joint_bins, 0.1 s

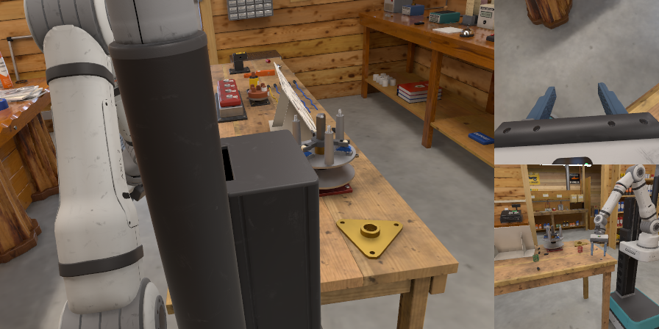R joints 91 22 123 66 32 64, 163 -497 132, 48 -31 -82, -54 -84 1, 67. Torso joints 473. Base. Camera -98 375 638, -7 -89 -45, -99 12 -9

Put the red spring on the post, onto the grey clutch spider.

128 128 128 128 128 128 156 128 113 128 128
